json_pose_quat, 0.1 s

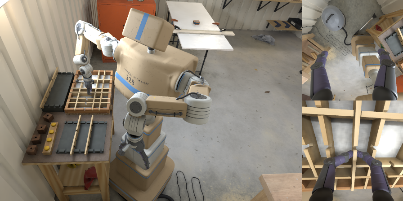R 58 -485 55, -4 -5 -100, -77 -64 6, 1, tips 0 -5 143, 0 13 145. L 403 213 335, 0 0 -100, 0 -100 0, 126, tips 0 75 146, 0 -74 147. Base. Camera 779 495 1137, -62 -37 -69, -58 81 8
{"right": {"position": [0.058, -0.485, 0.055], "rotation": [0.029, 0.906, -0.423, -0.008], "gripper": 0.001, "thumb": [0.000, -0.005, 0.143], "index": [0.000, 0.013, 0.145]}, "left": {"position": [0.403, 0.213, 0.335], "rotation": [0.001, 1.000, 0.000, -0.001], "gripper": 0.126, "thumb": [0.000, 0.075, 0.146], "index": [0.000, -0.074, 0.147]}, "base": [0.000, 0.000, 0.000]}

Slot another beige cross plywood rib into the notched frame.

{"right": {"position": [0.058, -0.486, 0.046], "rotation": [0.027, 0.906, -0.423, -0.009], "gripper": 0.000, "thumb": [0.000, 0.024, 0.122], "index": [0.000, -0.034, 0.110]}}
